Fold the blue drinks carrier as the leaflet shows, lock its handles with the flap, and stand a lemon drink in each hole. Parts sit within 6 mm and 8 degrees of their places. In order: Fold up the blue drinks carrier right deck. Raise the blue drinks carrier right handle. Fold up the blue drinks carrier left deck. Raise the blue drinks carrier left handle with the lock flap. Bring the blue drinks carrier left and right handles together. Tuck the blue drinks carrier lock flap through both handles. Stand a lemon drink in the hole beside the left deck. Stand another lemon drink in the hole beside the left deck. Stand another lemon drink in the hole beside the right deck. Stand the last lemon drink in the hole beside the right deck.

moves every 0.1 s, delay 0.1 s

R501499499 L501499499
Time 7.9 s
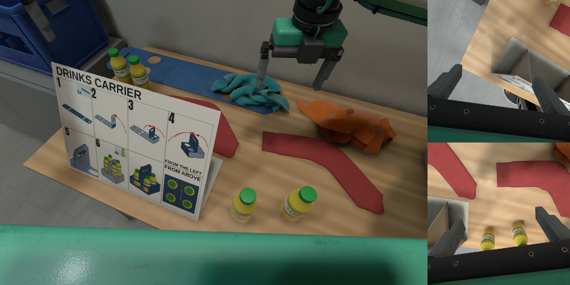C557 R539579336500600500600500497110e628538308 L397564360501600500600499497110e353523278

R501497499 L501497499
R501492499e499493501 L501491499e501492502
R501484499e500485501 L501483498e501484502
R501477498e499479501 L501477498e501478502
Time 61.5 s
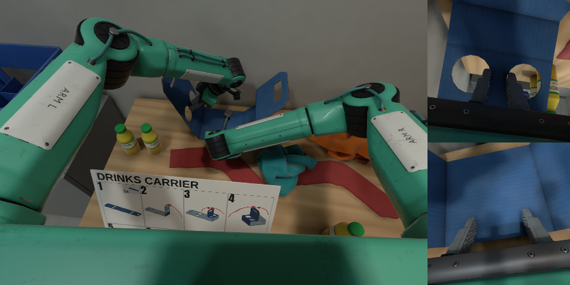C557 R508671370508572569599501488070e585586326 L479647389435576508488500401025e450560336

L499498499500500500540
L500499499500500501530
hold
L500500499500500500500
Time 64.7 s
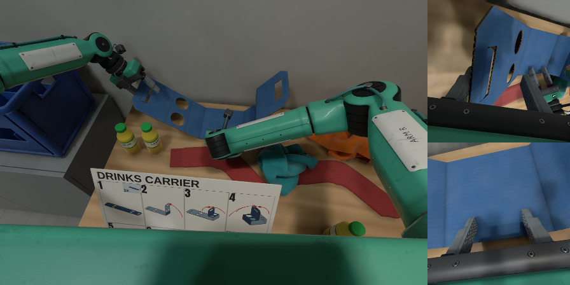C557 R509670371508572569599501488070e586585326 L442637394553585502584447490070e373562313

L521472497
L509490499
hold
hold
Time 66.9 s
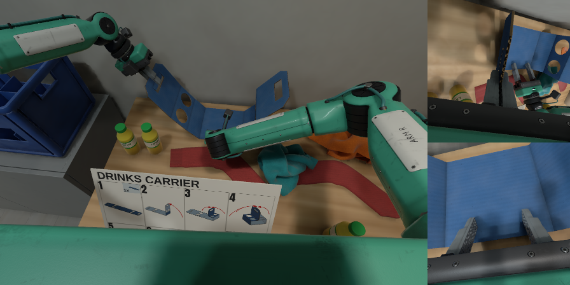C557 R509670371508572569599500488070e587586326 L454622393550587502586450489002e377555315

L536492496503500524500
L539494496503500523500e552471525
L541496496503500522500e559473524
L544497496503500521500e564479522
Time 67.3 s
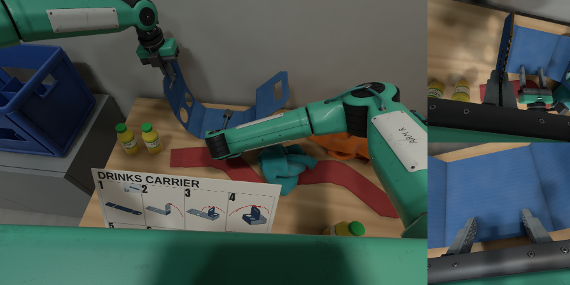C557 R509670371508572569599501488070e586586327 L468616392517598506598484488002e393540326

L546498496502500519500e565485518
L547499496502500513500e559493514
L548500495501500506500e550499510
L548506496500500498500e537509508
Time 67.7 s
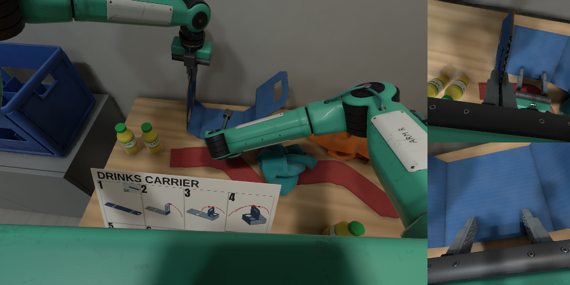C557 R508670371508572569599501488070e585586327 L485615389490599510599512488002e418532333

L547512496499500492500e526516507
L540521497499500489500e515522506
L532527498499500490500e512525506
L522531499499499493500e510526505
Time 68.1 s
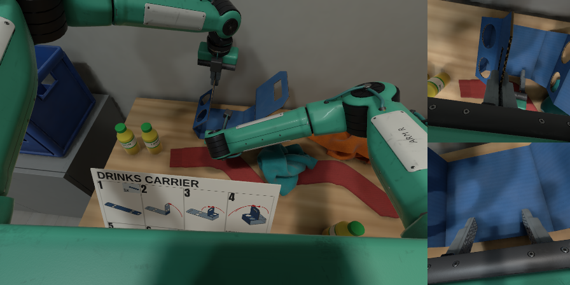C557 R508670371508572569599501488070e585586327 L503619387494599509599507488003e431536335

L514530500500499495500e508522504
L507521501
L503509502500500498500
L500502502
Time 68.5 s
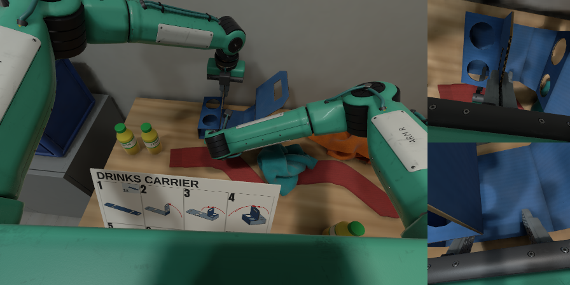C557 R508670371508572569599501488070e585586326 L510629386500600508599501488002e434543337

hold
L500503502
L501516502
L502528502
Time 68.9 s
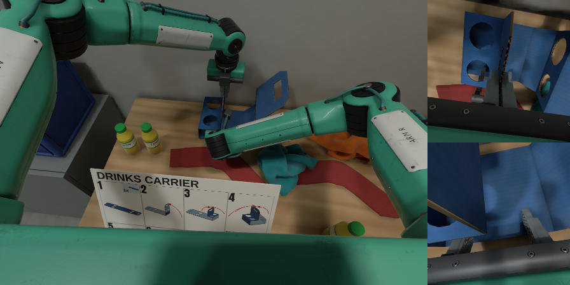C557 R508670371508572569599501488070e586586327 L510630386500600508599501488002e434544337

L501526502
R501506497498500500500 L499516502
L499515502
L501514502
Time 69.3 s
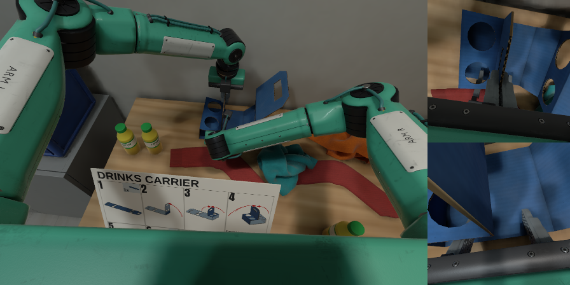C557 R508670372508571570599500488070e585586327 L511636386500600508599501488002e436549338

L507511501
L513508500e512504500
L517506500
L517504499
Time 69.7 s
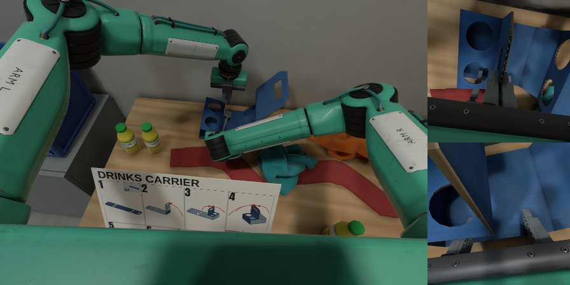C557 R508670372509570571599500488070e585586327 L512637386499600509599502488003e439549338

L512503500
R500506497
hold
L500499501
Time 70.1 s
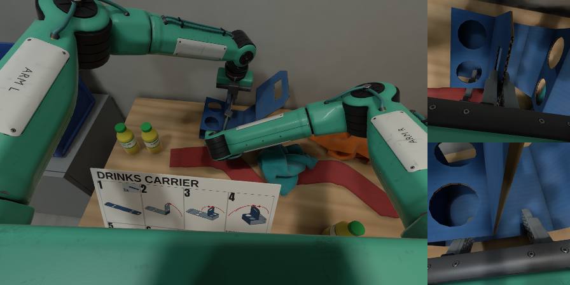C557 R508670371508571570599501488070e585586327 L517637385497600509599504488006e443549337

L485485503499500492500
L467470505499500488500
L452466507498500485500e431488493
L447470508498500483500e428495488
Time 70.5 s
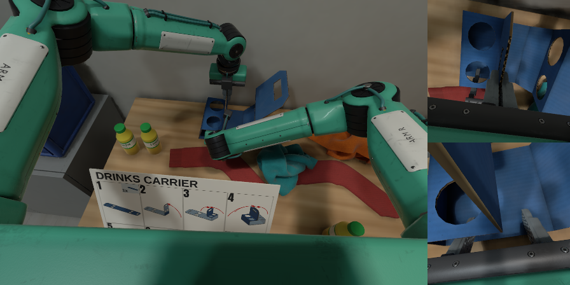C557 R508670371507571570599501489070e585586326 L510631386505600508599496487002e431546337

L445480508498499481500e425507482
L443486508497499479500e425521477
L441490507497499478500e429527472
L445491507497499479500e442526472
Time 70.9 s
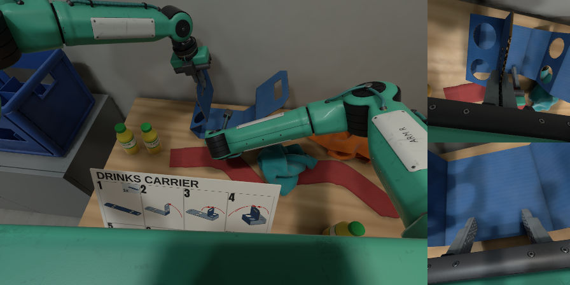C557 R508670371508572569599501488070e586585326 L488621389532595505594469488002e400547329

L465494504498499487500
L487498501500499495500
hold
hold
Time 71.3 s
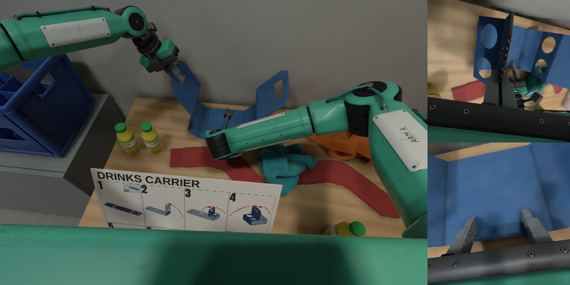C557 R509670371508572569599501488070e587585326 L473618391550586502586450489002e385554321

hold
R500483485 L500500500500499500540
R501462473497500501500 L499498500500499500540
R507447471495499504500 L493484500501500500540
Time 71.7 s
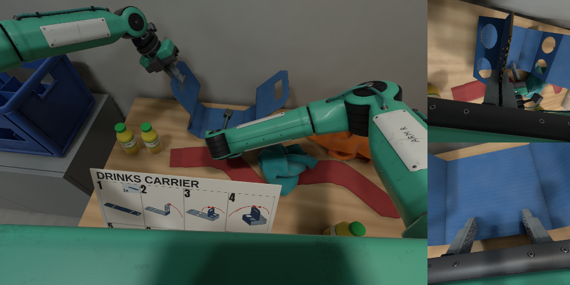C557 R508668368508573568599500488071e587584326 L473618390550586502586450489006e384554321

R515446472492498507500 L486469500501500500522
R523448476487497511500 L480463502500500499500
R529451480484495514500 L475466503498501497500
R533452482482495516500 L463474505494503491500e487503490
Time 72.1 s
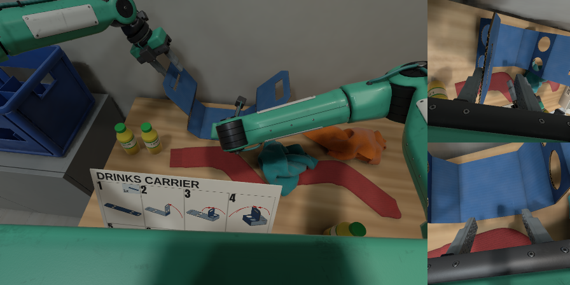C557 R512649358501578562599507490071e603571324 L469610391551586503586450489050e381550318

R534452483482495516500 L456482505491504486500e488512491
R535453486482495516500 L468491503494503489500
R539455490483495515500 L488497500498502495500
R544458495484495515500
